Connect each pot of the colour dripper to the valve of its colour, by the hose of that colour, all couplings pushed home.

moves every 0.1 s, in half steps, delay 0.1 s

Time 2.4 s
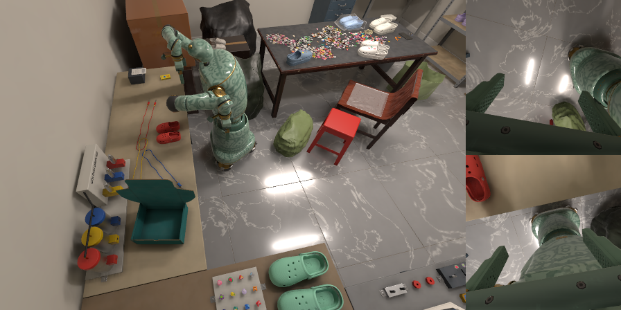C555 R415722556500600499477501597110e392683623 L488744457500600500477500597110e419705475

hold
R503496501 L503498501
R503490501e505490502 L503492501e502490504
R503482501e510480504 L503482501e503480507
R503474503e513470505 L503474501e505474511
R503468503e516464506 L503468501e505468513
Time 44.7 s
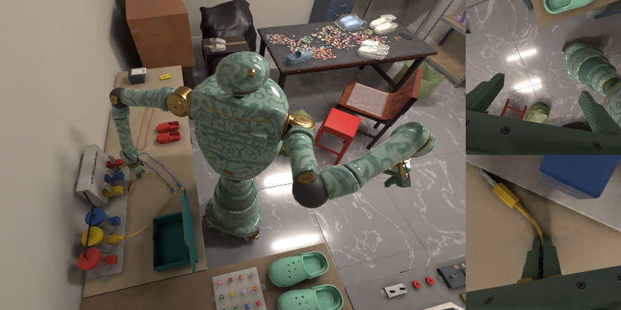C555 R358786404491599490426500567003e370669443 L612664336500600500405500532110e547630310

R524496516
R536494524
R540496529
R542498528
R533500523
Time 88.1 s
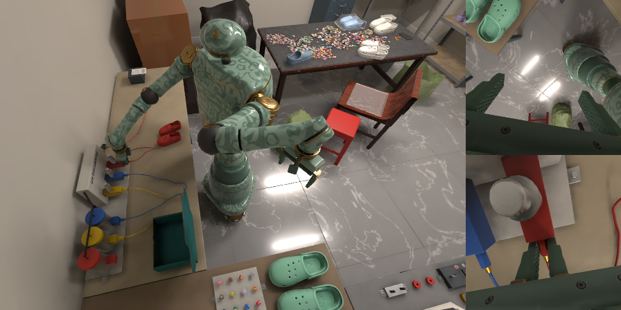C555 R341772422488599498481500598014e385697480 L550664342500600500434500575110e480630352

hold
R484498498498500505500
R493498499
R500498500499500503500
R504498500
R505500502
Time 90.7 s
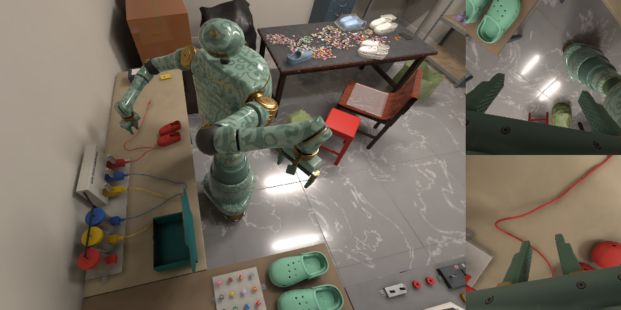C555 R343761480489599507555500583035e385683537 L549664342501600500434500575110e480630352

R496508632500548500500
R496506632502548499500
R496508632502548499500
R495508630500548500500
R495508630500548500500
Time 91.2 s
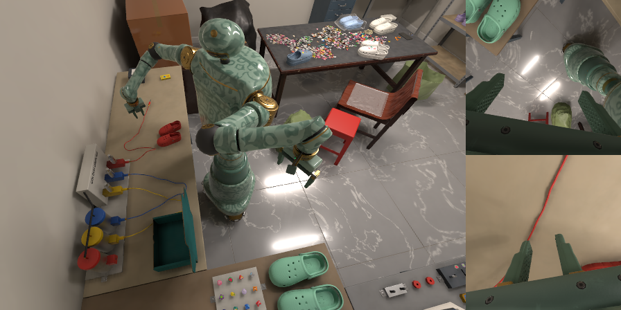C555 R342764515493599512586500551035e391669551 L549664342501600500434500575110e480630352

R495510630502548499500
R497514629502548499500
R498518622501548502500
R498526600501540502500
R499534576502532499500
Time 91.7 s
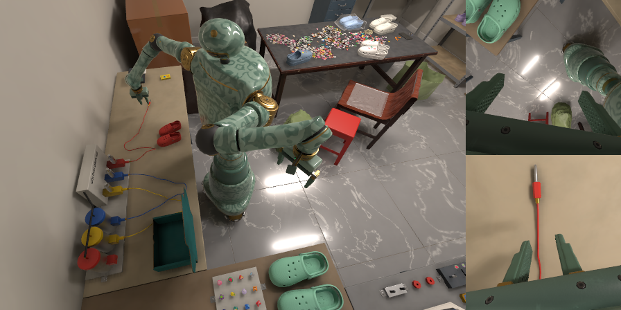C555 R341768549499599513600500508035e393665555 L549664342501600500434500575110e480630352

R499532546502520499500
R500524522500508500500
R500512506500502500500
hold
hold
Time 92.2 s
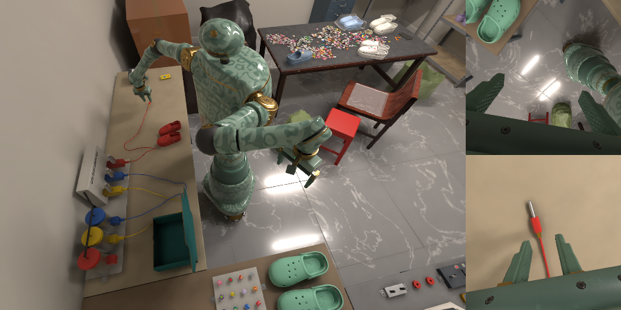C555 R341774558501599513600500496035e393670554 L549664342501600500434500575110e480630352

hold
R496518510501498502500
R489538522501494502500
R489552522500494500500
R492552516500494500500
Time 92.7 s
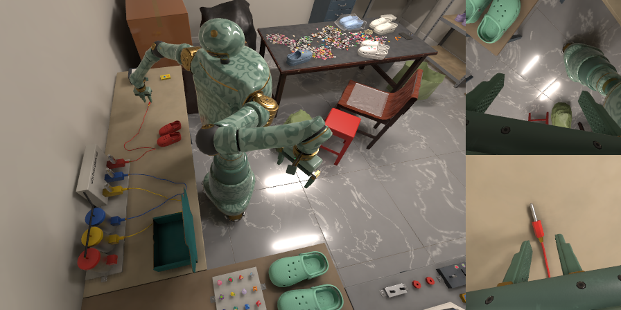C555 R339779561500599514600500498035e393679550 L549664342501600500434500575110e480630352

R495538509
R499520503
R500508500
hold
hold
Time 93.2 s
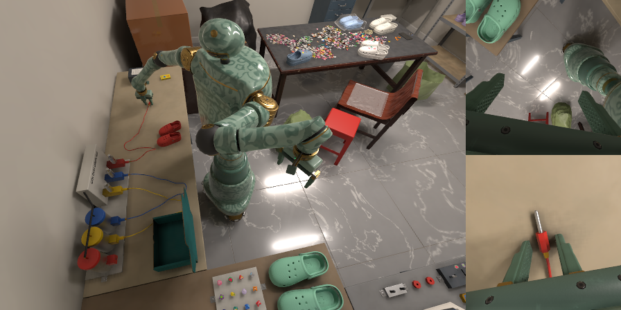C555 R339786562500599514600500500035e393685547 L550664342500600500434500575110e480630352

hold
R502504499502500499465
hold
R500504500500500500500
hold
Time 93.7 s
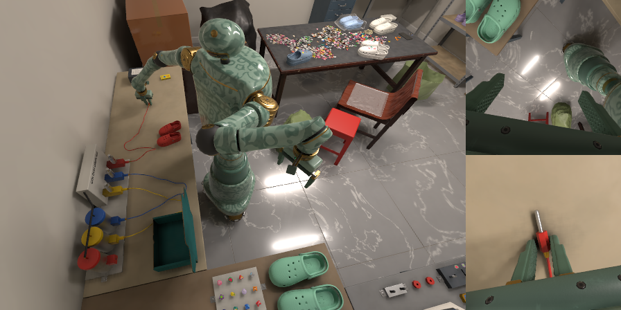C555 R338786562499599514600501500014e393685547 L549664342501600500434500575110e480630352

hold
hold
R504488500
R504470498
R500438496
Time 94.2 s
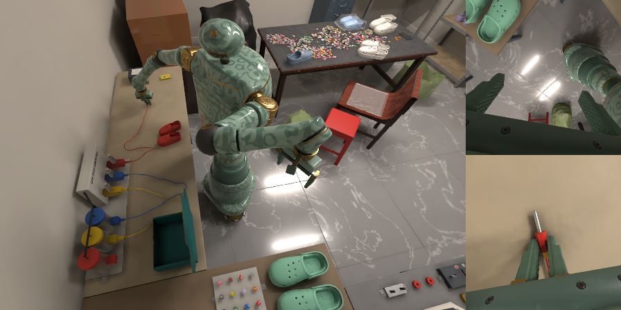C555 R339784562499599514600501500013e393681549 L549664342501600500434500575110e480630352

R498412490
R494390481499498498500
R489382468499494498500
R483382453499490498500
R479388439499484498500
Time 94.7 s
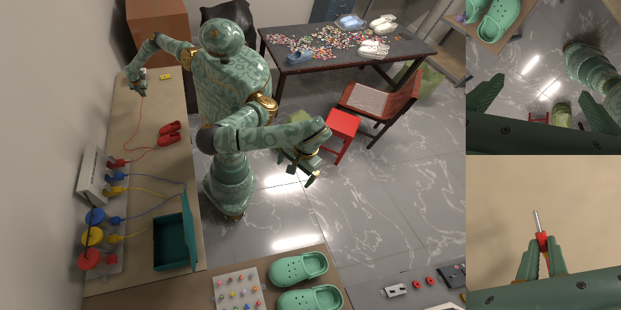C555 R336756555499599515600501505013e394658556 L549664342501600500434500575110e480630352

R476396427499476498500
R476402417497470499500
R479410407498462501500
R482418399500458500500
R487428391499452498500
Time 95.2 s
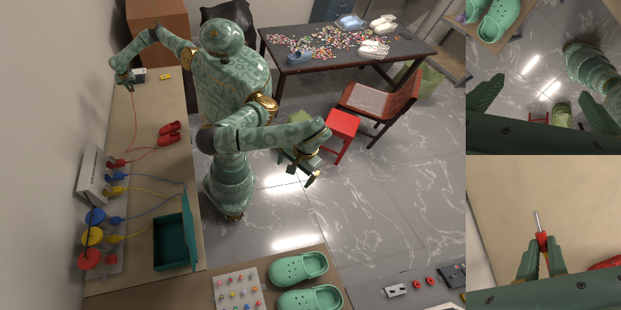C555 R331731532495599514594500534013e394653557 L549664342501600500434500575110e480630352

R494436386499448498500
R502446380498444501500
R505456377498444501500e468552459
R509466375500444500500
R510474379500446500500
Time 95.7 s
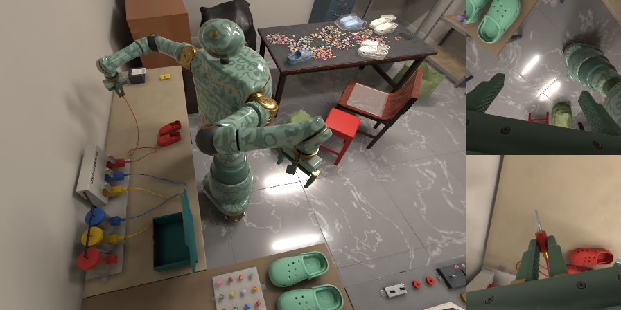C555 R331717501489599509566500575013e387665548 L549664342501600500434500575110e480630352

R511482396500454500500
R511488417497464499500
R508492445497476499500
R505496470500486500500
R504498488500494500500
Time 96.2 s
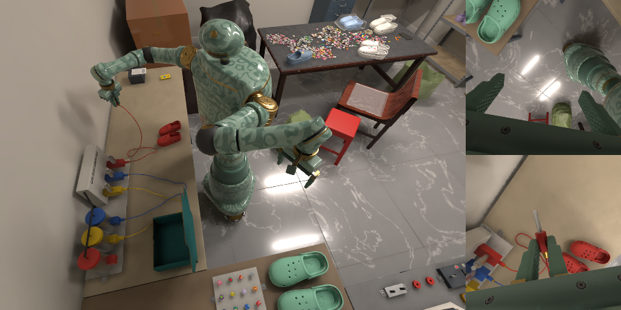C555 R333714481487599506541500591013e381673536 L549664342501600500434500575110e480630352

hold
R500500500
hold
hold
B502502501
B505506503
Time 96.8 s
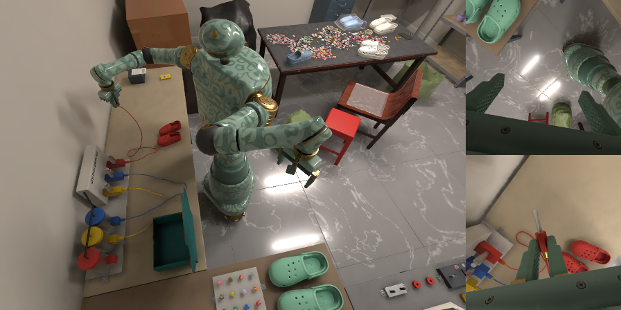C555 R333714481487599505540500592013e381673535 L549664342501600500434500575110e480630351

B508511505
B511516508
B515521510
B518525512
B520528513
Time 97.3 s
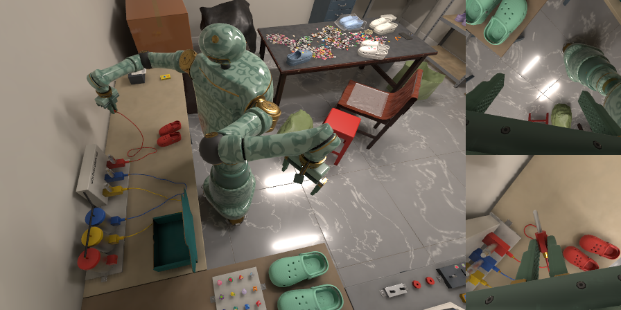C555 R334714464487599505537500593013e379673520 L554664332501600500432500573110e485630339

B523531515
R502498499 B525535517
B527538518
B528540519
B529541520
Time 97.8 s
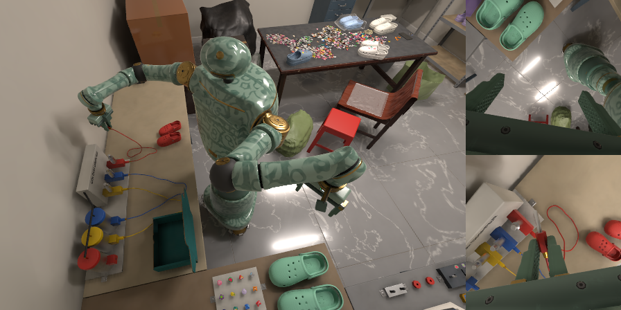C555 R336714430487599504531500595013e378673490 L565664312501600500427500568110e495630316

B530542521
B531543521
B531543520
B530542520
B529541520
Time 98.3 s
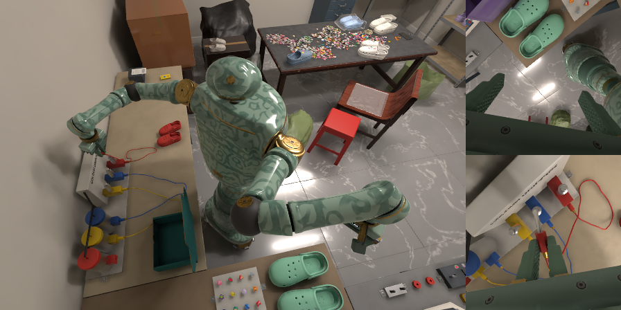C555 R342714390486599503524500597013e380673452 L579664290501600500422500563110e509630288

B528539519
B527537518
B525535517
B523532515
B520528513
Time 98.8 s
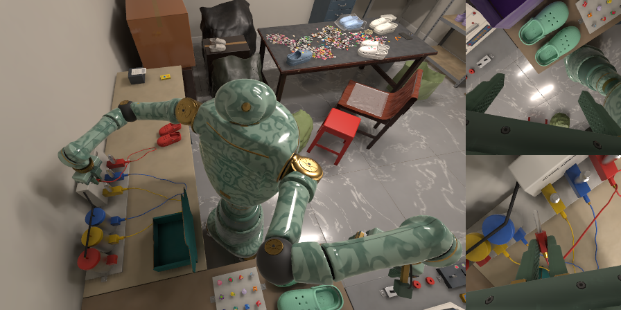C555 R350714356486599503518500598013e383673421 L593664272501600500418500557110e523630265

B517525512
B515521510
B512516508
B508511506
B505507503
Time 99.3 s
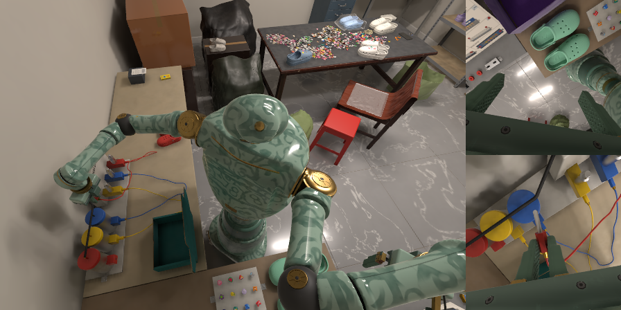C555 R355714338486599502514500599013e386673404 L601664262500600501416500554110e531630254

hold
hold
hold
hold
R506510489500498500500
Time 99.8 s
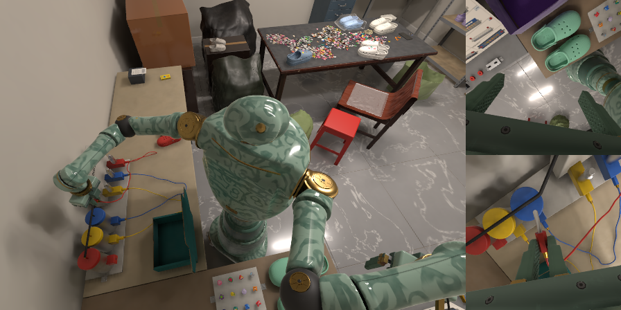C555 R355714337486599502514500599013e386673403 L601664262501600500416500554110e532630253

R515522474
R526542453500494500500
R535560433500492500500
R544572419500490500500
R548576413498488501500
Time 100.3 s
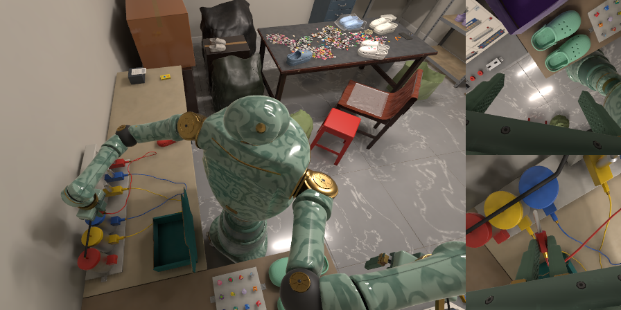C555 R362727323487599502508499600013e387682392 L601664262501600500416500554110e532630253

R547582414498488501500
R544588417498486501500
R543590420498482501500
R540590425498480501500
R540588436498478501500
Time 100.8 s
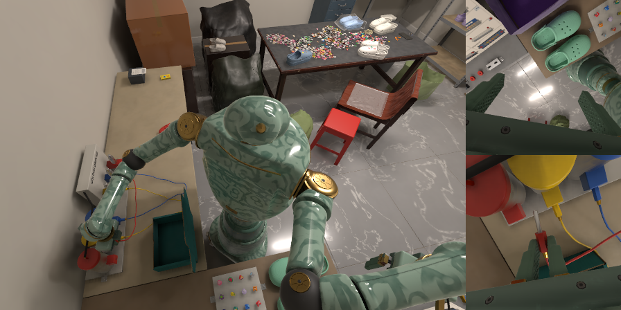C555 R373751301487599499494500600013e395696372 L601664262501600500416500554110e532630253

R541584448498480501500
R536574466498484501500
R526562479498488501500
R515544489
R507526497500498500500
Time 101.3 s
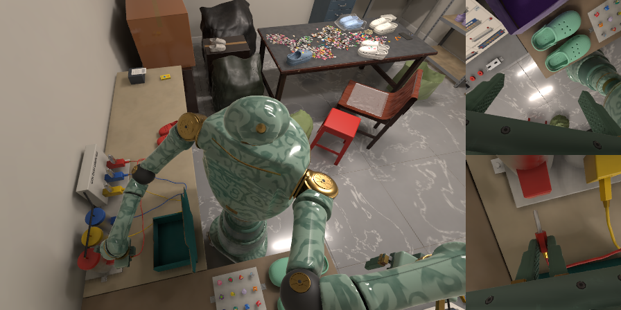C555 R381770292487599497481500598013e404703363 L601664262501600500416500554110e532630253

R503512501500498500500
hold
hold
R500498500
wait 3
R502498499
hold
hold
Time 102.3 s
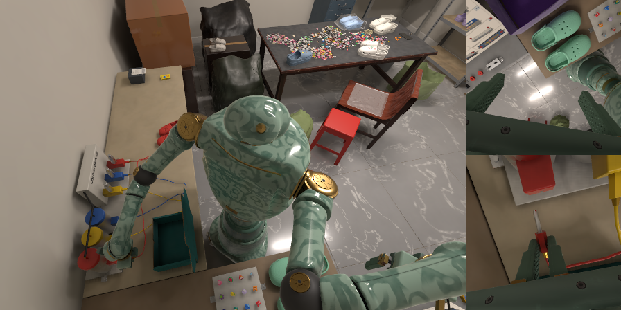C555 R381771292487599497480500598013e404704362 L601664262501600500416500554110e532630253

R500498500
hold
R496500502
R493502505
R486502508
R478504509498502501500
R473504509
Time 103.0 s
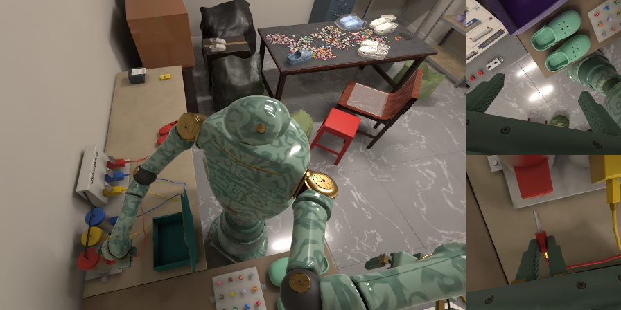C555 R378772293487599497481500598013e404704363 L601664262501600500416500554110e532630253

R474504504
R478500500501500502500
R487498499
hold
R497500499
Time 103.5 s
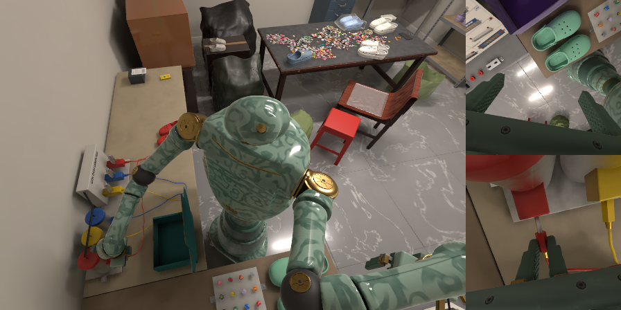C555 R374772293486599497481500598013e403703362 L601664262501600500416500554110e532630253

hold
hold
hold
R489500500
R480500498
R474498495
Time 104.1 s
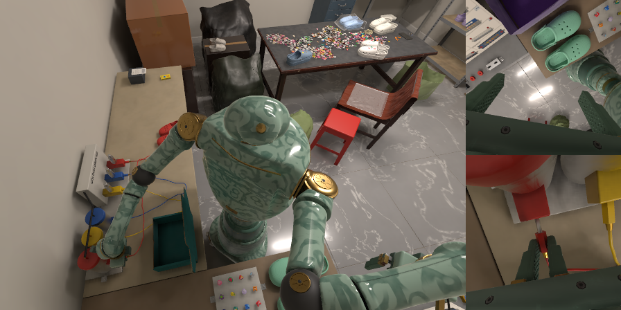C555 R373772293486599497481500598014e404702361 L601664262500600500416500554110e532630253

R470498495500500504500
R467498494
R463498494
R460498493
R467498494
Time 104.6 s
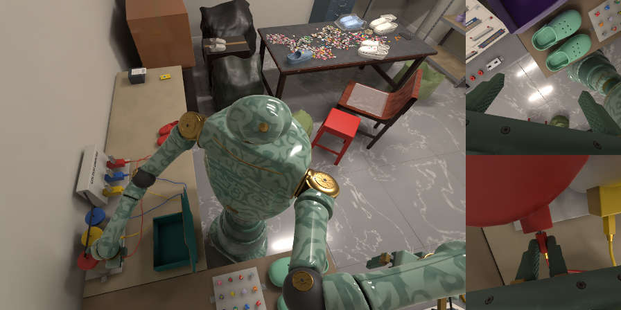C555 R369772292487599498481500598014e404700357 L602664263500600500416500554110e532630253

R472498496
R470498495
hold
hold
hold
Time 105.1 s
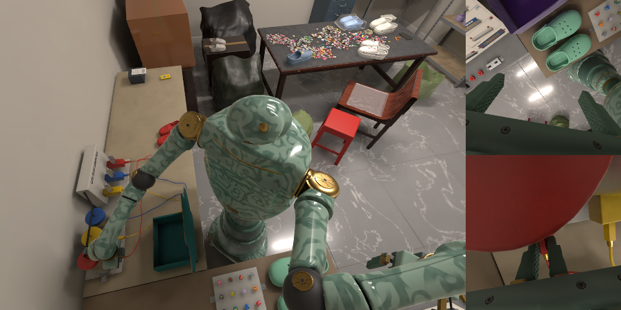C555 R368772292488599498480500598014e405700355 L602664263500600500416500554110e532630253

hold
R481498497
R491498499498502505500
R498498501
R503498501499500503500
R504498500
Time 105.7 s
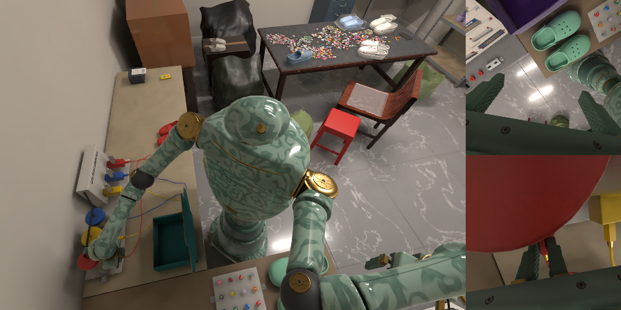C555 R368772292487599497481500598013e404701357 L601664262501600500416500554110e531630253

hold
hold
R500498500500500500511
R500498500500500500522
R498498501
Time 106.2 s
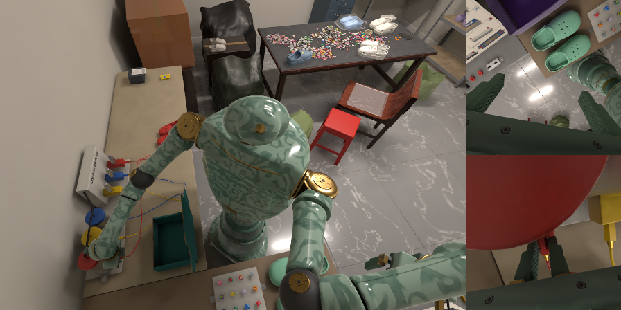C555 R368772292487599497481500598035e404701357 L601664262501600500416500554110e532630253

R500496500
R505482502
R513462510500502500500
R514448529500508500500
R510442550500514500505
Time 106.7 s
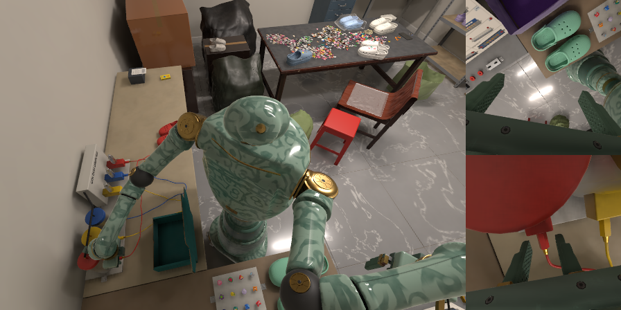C555 R369767293486599497482500598035e401700363 L601664262501600500416500554110e532630253

R495454582500522500500
R482468609500530500500
R474480625501534497500
R471486629501534497505
R474488630502534499500
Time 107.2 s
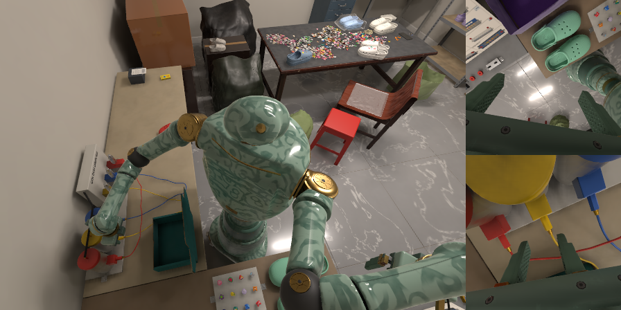C555 R366757319486599500506501600045e393696391 L601664262501600500416500554110e532630253

R474488632502534499500
R474488632500534500500
R474488630499534498500
R473488624501534497500
R475488608502530499500
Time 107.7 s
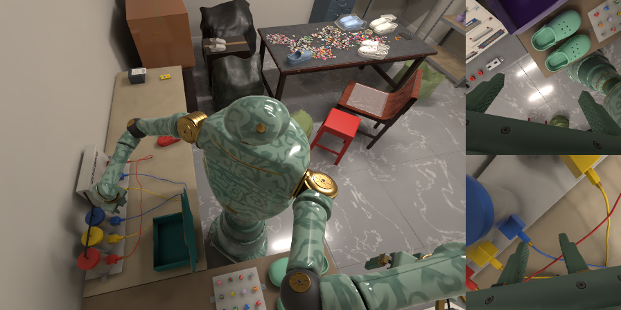C555 R360754353486599504536501593045e392678417 L601664262500600500416500554110e532630253

R481492579502522499500
R488494550502514499500
R495496524500508500500
hold
hold
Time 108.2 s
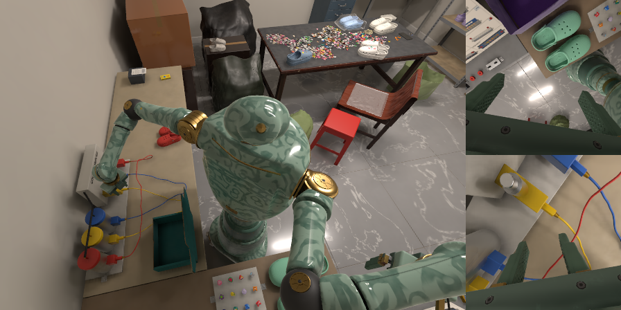C555 R356752368487599507549500587045e392667423 L601664262501600500416500554110e532630253

hold
B500501503
B498502510
B494503522
B491505533
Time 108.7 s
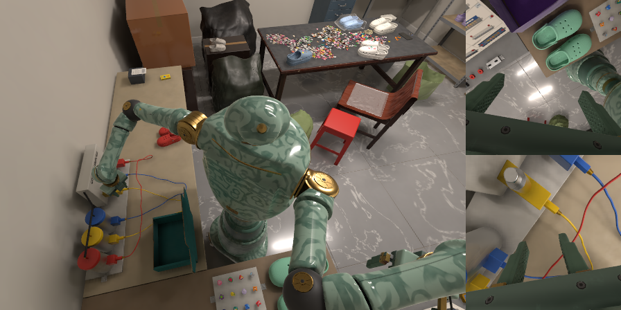C555 R357752363487599506547500588045e391667420 L605664265501600500414500552110e536630254

B488506544
B486507553
B484509562
B482510569
B480510574
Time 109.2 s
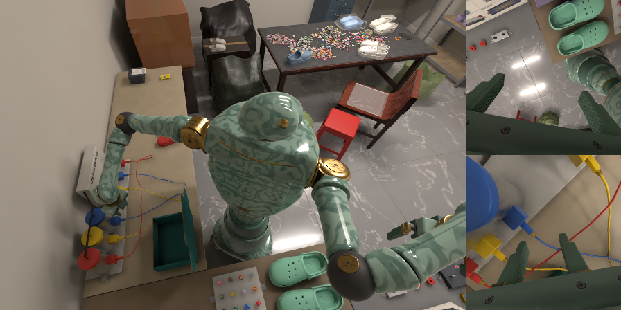C555 R368752335486599504527500596045e390667397 L631664290501600500406500533110e566630265

B479510577
B479510578
B479510579
B480510577
B481510573
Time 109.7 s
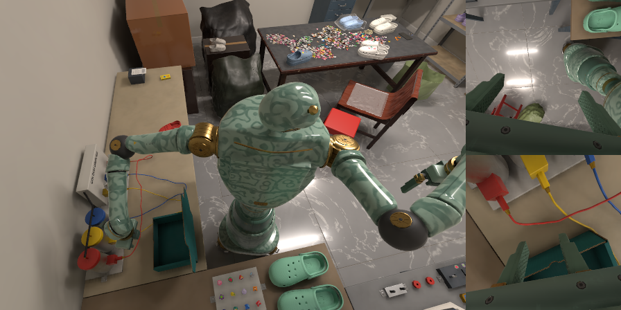C555 R392752301486599500498500600045e395667366 L657664334500600500400500504110e602630291

B482510568
B484509561
B486507553
B488506543
B491505533
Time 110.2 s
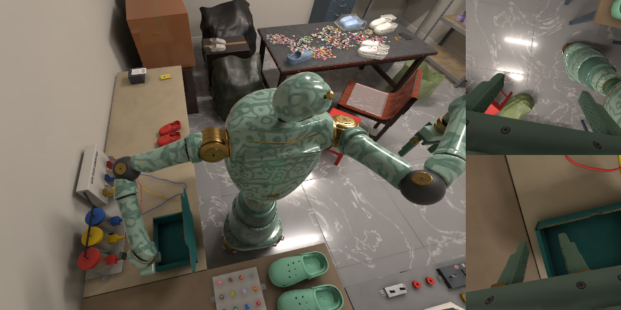C555 R417752280486599496477500597045e405667345 L668664370500600500402500482110e623630316

B495503522
B498501510
hold
hold
hold
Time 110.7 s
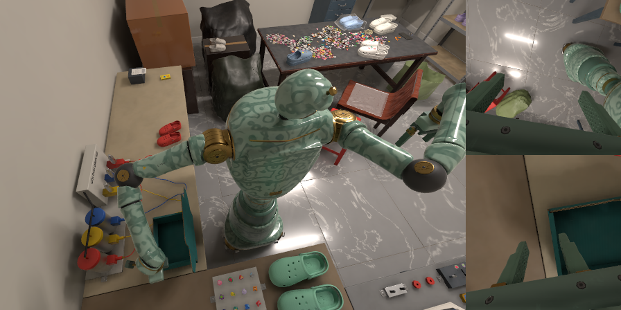C555 R421752277486599496473500596045e407667341 L668664376500600501402500479110e626630321

hold
hold
hold
hold
R493498505500502500500
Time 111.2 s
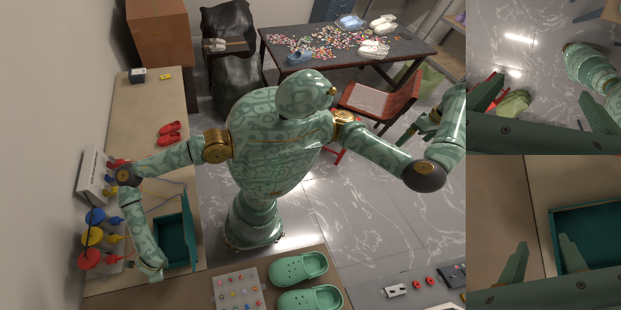C555 R421752277486599496473500596045e407667341 L668664377500600501402500479110e626630321

R486498508500506500500
R484502513500508500500
R488510518500508500500
R497518519500506500500
R506524515502504499500
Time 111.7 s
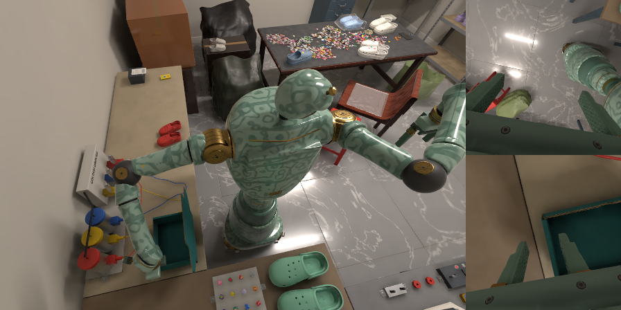C555 R418754280486599497479500598045e406664342 L668664377500600501402500479110e626630321

R508522510
R507516506
R503510503
hold
hold
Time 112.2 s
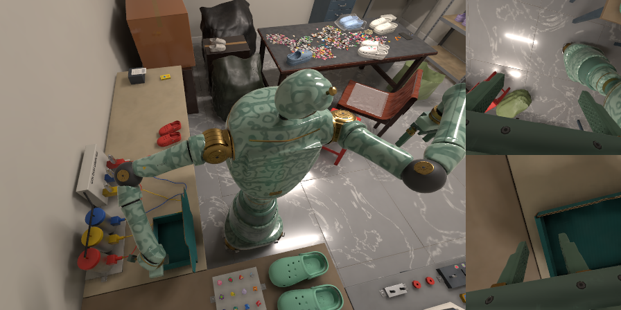C555 R420758282487599498479500598045e407667342 L669664377500600501402500479110e626630321

hold
hold
hold
R498498501
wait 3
R499514498
R498532496498500501500
